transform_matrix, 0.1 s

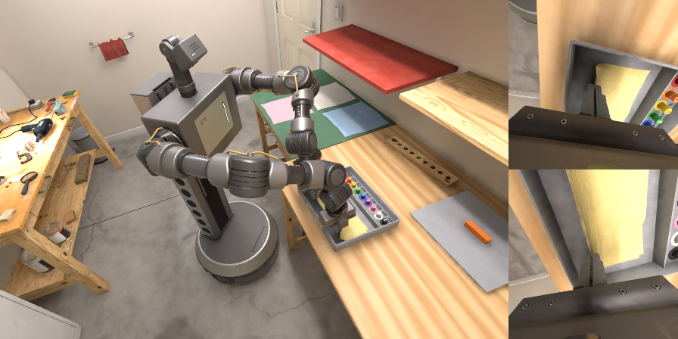R 653 -134 36, 8 8 -99, 72 69 11, 2. L 535 -13 36, 8 8 -99, 71 69 11, 2. Base. Camera 716 -653 860, -41 59 -70, 89 43 -16
right matrix: -0.694 0.716 0.081 0.653 0.720 0.689 0.080 -0.134 0.001 0.113 -0.994 0.036; gripper: 0.002
left matrix: -0.695 0.714 0.081 0.535 0.719 0.691 0.075 -0.013 -0.002 0.111 -0.994 0.036; gripper: 0.002
base: 0.000 0.000 0.000

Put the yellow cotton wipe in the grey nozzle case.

right matrix: -0.694 0.716 0.076 0.649 0.720 0.690 0.071 -0.138 -0.001 0.104 -0.995 0.031; gripper: 0.005
left matrix: -0.696 0.715 0.070 0.532 0.718 0.692 0.069 -0.016 0.001 0.099 -0.995 0.031; gripper: 0.000
base: 0.000 0.000 -0.001
